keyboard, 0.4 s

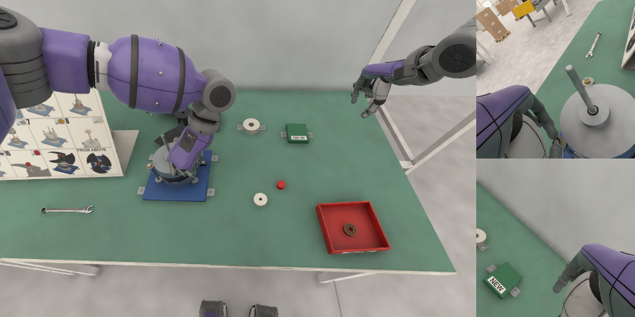R 304 336 395, 0 100 0, -15 0 99, 22, tips 15 21 124, 15 73 126, 7 43 74, -10 40 66. L -125 448 282, 0 100 8, 64 -6 77, 2, tips 18 -33 106, 19 -56 108, 7 -45 63, -10 -42 56. Base. Head 4 55. Camera 539, 0 82 57, 100 0 0

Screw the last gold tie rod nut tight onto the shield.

L> d2 w2 q44 z4 thumb 0 1 0 index -1 -5 0 middle 0 1 4 ring 0 0 5
